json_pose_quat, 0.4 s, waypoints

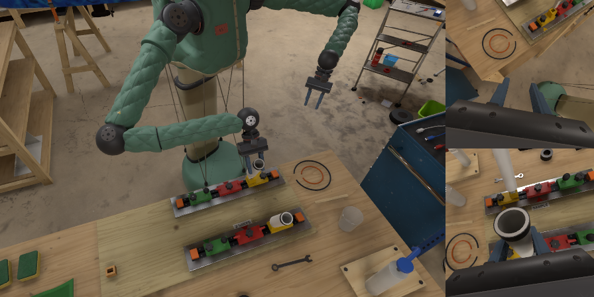R 666 -320 200, 51 -22 -83, -40 -92 0, 42. L 604 119 237, 16 -48 -86, -95 -32 0, 42. Base. Camera 1076 -865 1124, -48 43 -76, 67 74 -1
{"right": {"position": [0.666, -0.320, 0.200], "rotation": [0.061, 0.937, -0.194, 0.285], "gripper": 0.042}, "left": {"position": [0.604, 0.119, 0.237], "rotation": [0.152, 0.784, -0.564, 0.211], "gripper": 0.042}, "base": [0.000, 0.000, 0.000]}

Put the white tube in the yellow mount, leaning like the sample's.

{"right": {"position": [0.666, -0.314, 0.196], "rotation": [0.059, 0.937, -0.194, 0.285], "gripper": 0.032}, "left": {"position": [0.603, 0.119, 0.237]}}
